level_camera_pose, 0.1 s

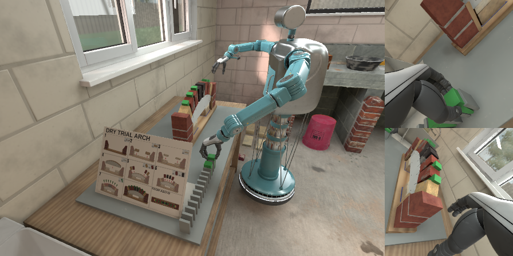R 211 415 1633, -23 97 -3, -83 -21 -51, 88, tips 15 -5 125, 21 99 126, 4 98 125. L 83 612 766, 4 100 -5, 94 -5 -33, 30, tips 15 -24 124, 21 -69 125, 4 -70 125. Base. Camera 709, -1 50 86, 100 2 0
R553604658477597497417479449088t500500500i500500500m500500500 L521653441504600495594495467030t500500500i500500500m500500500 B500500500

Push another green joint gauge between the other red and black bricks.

L521648442504600495594495467015t503468489i499522493m500512496
